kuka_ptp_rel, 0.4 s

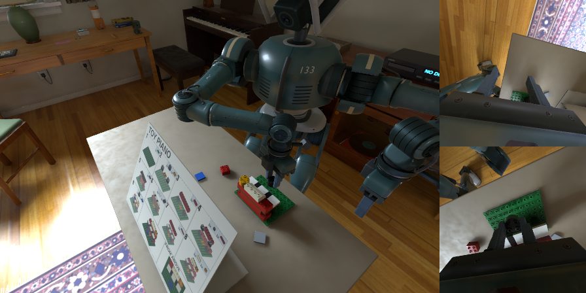R joints 84 4 -89 100 -96 92 -51, 345 71 74, 0 0 -100, 54 84 0, 30. L joints 106 72 -96 118 99 -96 -67, 380 316 161, 0 0 -100, 91 -41 0, 60. Torso joints 249. Base. Camera 820 175 633, -63 -40 -66, -51 86 -4

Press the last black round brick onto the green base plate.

R: PTP_REL {A1 -2.11, A2 -0.29, A3 -2.75, A4 -1.24, A5 -2.24, A6 -2.39, A7 -6.00}
R: GRIP(17.8)
